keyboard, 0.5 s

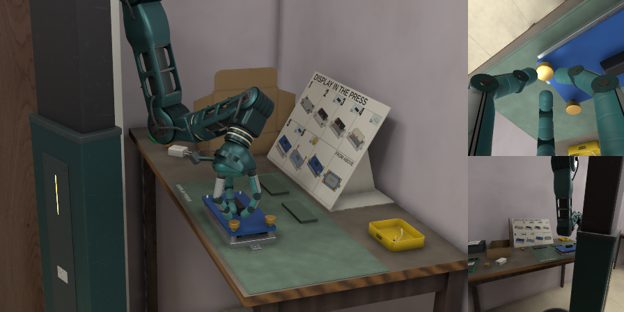R 16 646 1429, 4 100 -7, 70 2 71, 25, tips 0 -21 152, 18 10 151, -18 10 151. Base. Camera 731, 1 34 94, 100 -2 0

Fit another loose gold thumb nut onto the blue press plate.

> d14 r18 w106 k2 q38 j10 z12 thumb 0 -5 1 index 4 2 1 middle -3 2 0
